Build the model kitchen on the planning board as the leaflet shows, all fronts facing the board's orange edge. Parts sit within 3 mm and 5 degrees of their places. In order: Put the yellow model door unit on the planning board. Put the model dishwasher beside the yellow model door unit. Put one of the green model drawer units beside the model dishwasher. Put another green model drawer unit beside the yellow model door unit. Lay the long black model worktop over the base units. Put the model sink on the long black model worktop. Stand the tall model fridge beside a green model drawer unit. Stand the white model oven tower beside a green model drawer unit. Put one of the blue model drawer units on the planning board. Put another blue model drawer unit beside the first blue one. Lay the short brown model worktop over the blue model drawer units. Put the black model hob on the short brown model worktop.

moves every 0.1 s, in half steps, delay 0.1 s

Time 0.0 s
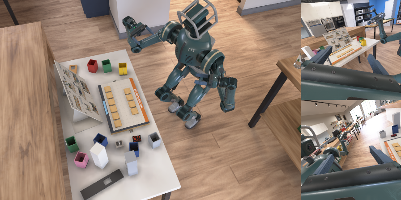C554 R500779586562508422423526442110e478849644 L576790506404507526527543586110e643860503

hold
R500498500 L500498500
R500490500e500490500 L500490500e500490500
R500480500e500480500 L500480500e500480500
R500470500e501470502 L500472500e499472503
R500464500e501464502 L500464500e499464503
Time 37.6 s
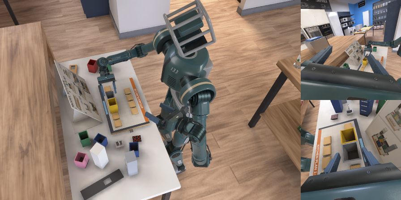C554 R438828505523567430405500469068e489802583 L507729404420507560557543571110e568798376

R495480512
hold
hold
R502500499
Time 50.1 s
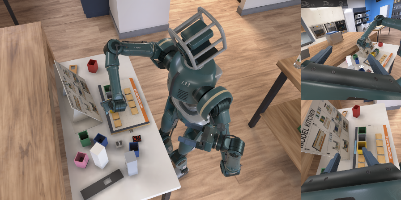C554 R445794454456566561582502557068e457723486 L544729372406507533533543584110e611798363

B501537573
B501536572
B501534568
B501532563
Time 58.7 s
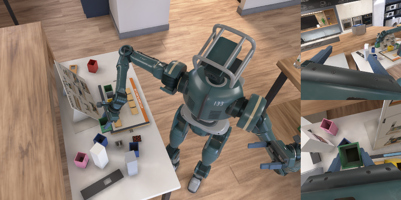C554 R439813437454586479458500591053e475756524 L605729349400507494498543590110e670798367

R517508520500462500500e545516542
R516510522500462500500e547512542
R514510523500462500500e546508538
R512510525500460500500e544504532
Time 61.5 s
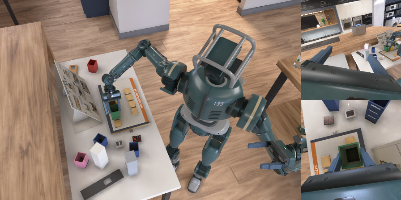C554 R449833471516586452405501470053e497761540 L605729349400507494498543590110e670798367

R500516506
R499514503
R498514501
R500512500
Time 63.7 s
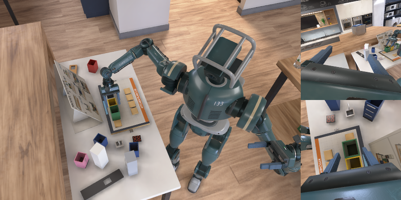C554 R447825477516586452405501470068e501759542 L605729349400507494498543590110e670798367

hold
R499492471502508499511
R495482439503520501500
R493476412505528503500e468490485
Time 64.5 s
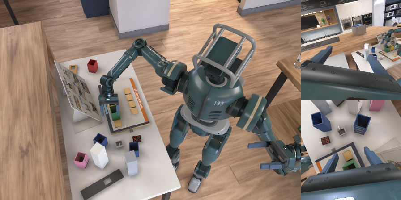C554 R444817449501589455400501500079e487755535 L605729349400507494498543590110e670798367

R493468395506534500500
R492468396506536498500
R493470399506536498500
R493472399506534498500
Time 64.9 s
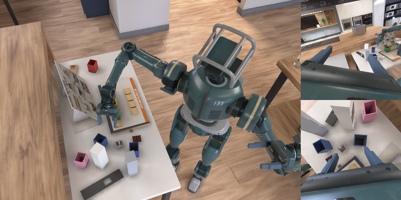C554 R443810427491592461403501525079e471751520 L605729349400507494498543590110e670798368

R492470397506534498500
R492470397506534498500
R492470397506536498500
R495472399507536496500
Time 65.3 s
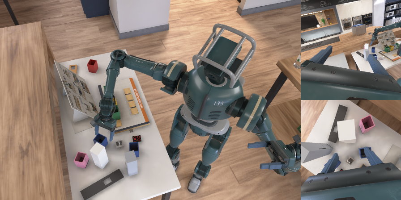C554 R441804408484593468411500546079e460748503 L605729349400507494498543590110e670798368

R494474397505534496500e474472374
R495482394505534496500
R494494397505534496500
R497516398505534496500
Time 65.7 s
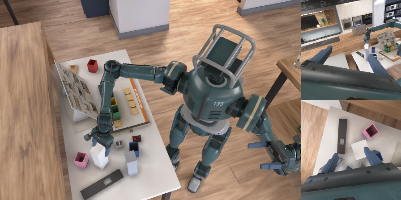C554 R439800383479595478428500569079e454742470 L605729349400507494498543590110e670798367

R496538404503532495500
R497562419503526495500
R497584438503520497500
R497600459502514499500
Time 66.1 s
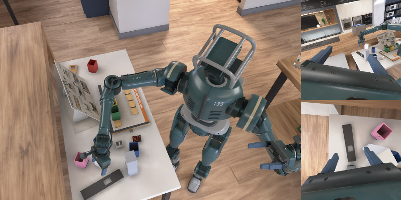C554 R438811365479597485444500583079e458747447 L605729349400507494498543590110e670798367

R499608477500508500500
R499612490
R499606498498502501500
R501588502e512538486
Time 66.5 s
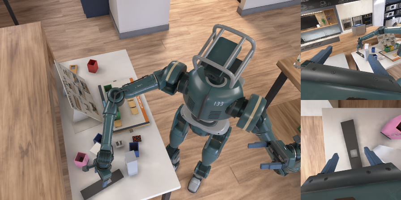C554 R438831361478597486447500585079e461755440 L605729349400507494498543590110e670798367

R501564502e510526486
R500534500
hold
hold
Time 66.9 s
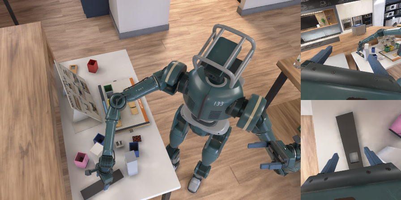C554 R438843361478596486447500585079e463762438 L605729349400507494498543590110e670798367

hold
hold
R494520500
R487538498
R489542497
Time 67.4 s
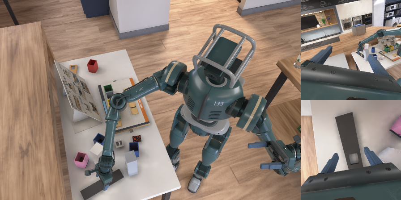C554 R437847361478597486447500585079e464764436 L605729349400507494498543590110e670798367

R492530496
R495524497
R494520496
hold
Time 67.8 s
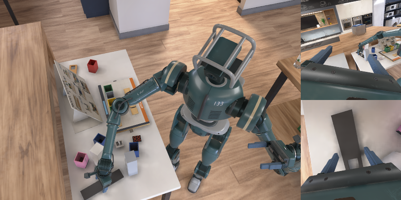C554 R435853361478596486447500585079e466768434 L605729349400507494498543590110e670798367

hold
R500500500
hold
R500500500500500500460
R500500500500500500460
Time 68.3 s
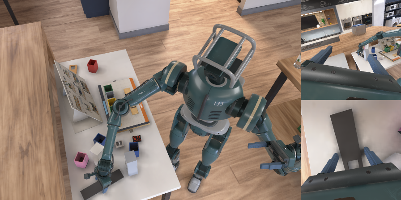C554 R435853360478596486447500585078e467768434 L605729349400507494498543590110e670798367

R500500500500500500460
R498500501500500500460
R500500500500500500460
R500500500500500500490
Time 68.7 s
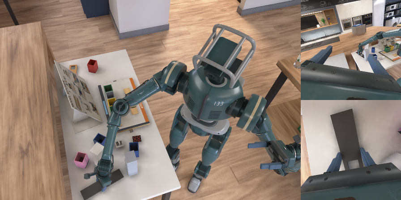C554 R435853360478596486447500585056e467768434 L605729349400507494498543590110e670798367

R500494500500500500490
R500466500500500500490
R500434500
R500408500
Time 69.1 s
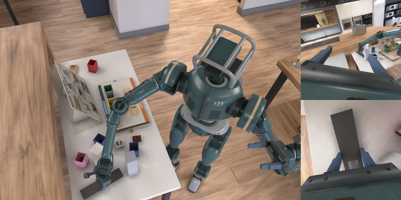C554 R435846361478596486447500585056e464764436 L605729349400507494498543590110e670798367

R500392500
R500386500
R502388499
R500388500
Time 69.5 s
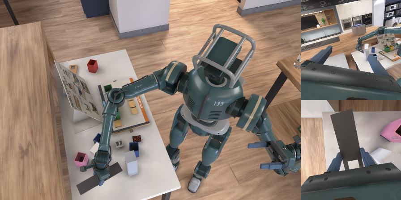C554 R435823361478596486447500585056e460753441 L605729349400507494498543590110e670798367

R500386500
R500390500e499446509
R501388497
R502390499
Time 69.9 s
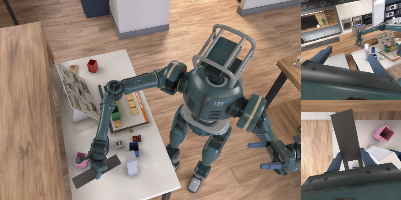C554 R435798361478596486447501585056e460741443 L605729349400507494498543590110e670798367

R500394500
R500412500
R500434500
R500466500
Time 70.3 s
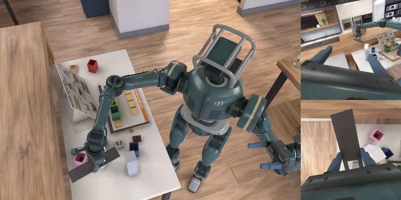C554 R436781361478597486447501585056e461735443 L605729349400507494498543590110e670798367

R500488500501500502500
hold
hold
B500500499
B500500494
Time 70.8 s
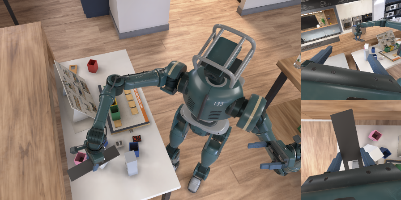C554 R436778361477596486447500585056e461733442 L605729349400507494498543590110e670798367

B500500483
B500500470
R498500501 B500501458
B500501448
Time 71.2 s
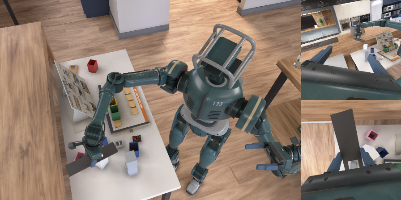C554 R430778371476596488453500588056e461733452 L599729348400507500503543590110e663798361

B500501439
B500501432
B500502427
B500502423
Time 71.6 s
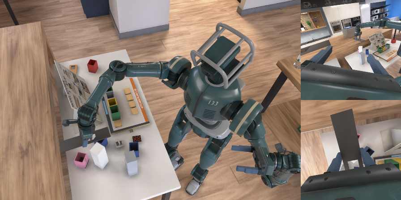C554 R418778401474596492470500595056e464733477 L579729347402507519520543588110e644798347

B500501423
B500501423
B500501426
B500502432
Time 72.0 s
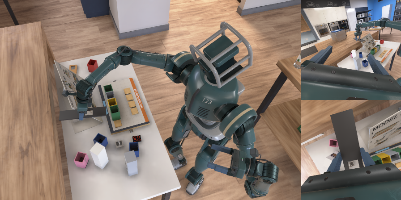C554 R412778436473596497490500600056e471733498 L558729350408507538538543582110e625798338

B500501438
B500501447
B500501457
B500501468
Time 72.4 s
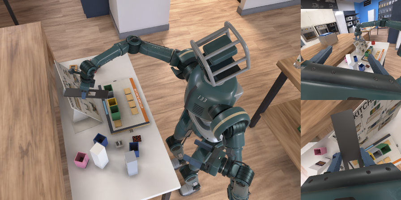C554 R412778469473596502509500600056e482733518 L540729357417507555552543574110e604798333

B500500480
hold
hold
hold
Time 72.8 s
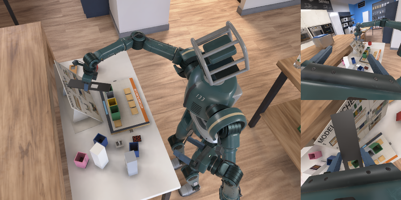C554 R414778480474596504515500599056e486733525 L534729361421507560557543570110e596798332

hold
hold
R501502502500502500500
R508512506500510500500
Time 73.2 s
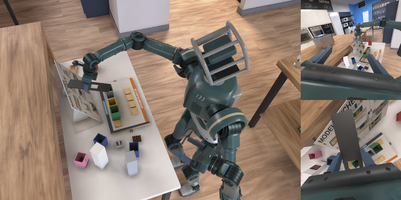C554 R414778480474596504516500599056e486733525 L535729360420507560557543570110e596798332

R519526513500520500500
R525538519500530500500
R528544522499534498500
R531546524499536498500
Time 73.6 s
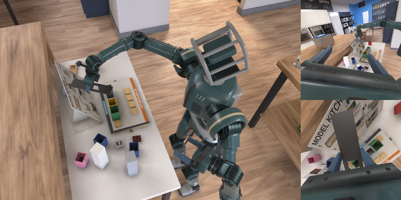C554 R417783482474596508529500596056e487735528 L535729360420507560557543570110e596798332

R533546523499538498500
R531546524500538500500
R531546524502538499500
R530546522499536498500
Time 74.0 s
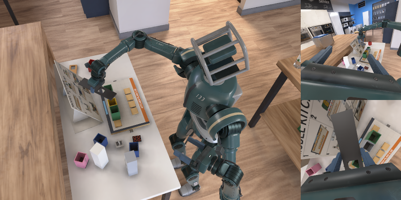C554 R425795488478596515557500582056e489739534 L535729360420507560557543570110e596798332

R532546521499536498500
R533546523500536500500
R532546521500536500500
R530550522499538498500
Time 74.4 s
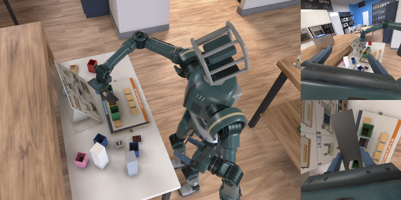C554 R430803492483597519575500566056e490742537 L535729360420507560557543570110e596798332

R530552522499538498500
R533556523500536500500
R532558521500534500500e506516511
R524556515500526500500
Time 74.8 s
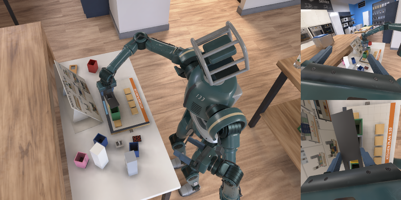C554 R438817497489597523591500541056e491747540 L534729360420507560557543570110e596798332

R513548508499516498500
R508528504499508498500
R503508501
hold
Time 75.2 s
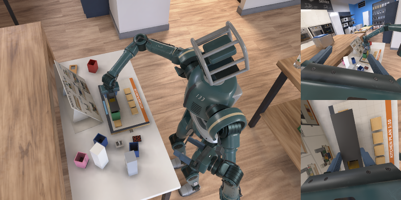C554 R441825499493597524595500530056e491750540 L534729360420507560557543570110e596798332

hold
R497508499501500502500
R496516499501500504500
R496516501
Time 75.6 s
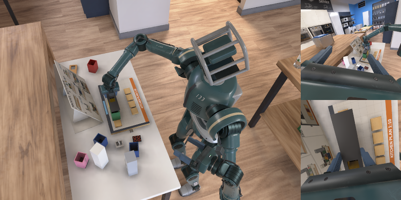C554 R440826499492597524595500530056e491750540 L535729360420507560557543570110e596798332

R498514501
R500512500
R500510500
R500506500
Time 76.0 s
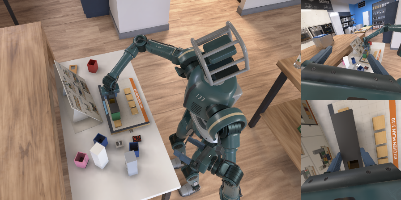C554 R440829499491597524595501530056e491751540 L535729360420507560557543570110e596798332

hold
hold
R499500498500500500515
hold
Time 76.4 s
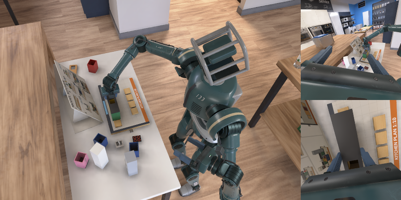C554 R440830499491597524595501530056e491752539 L535729360420507560557543570110e596798332

R500500500
hold
R500498500
R503486495
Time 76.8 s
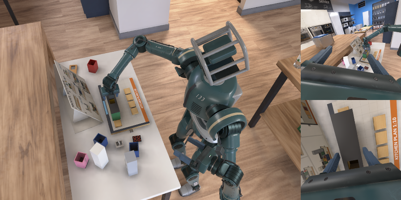C554 R440830499491597524595501530071e491752539 L535729360420507560557543570110e596798332

R503472489
R504466486
R505470488
R503482495
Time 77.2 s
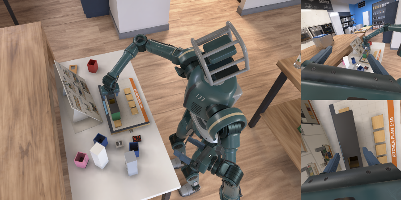C554 R440825497491597524595501530071e491750539 L535729360420507560557543570110e596798332

hold
R500500500
hold
R501500497500498500489
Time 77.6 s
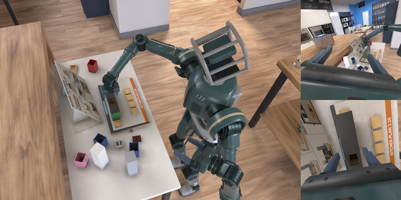C554 R441823496491597524595501530071e491749539 L535729360420507560557543570110e596798332

R502500493503490501500
R501498485504480501500
R501498479505470503500
R501498477506464504500
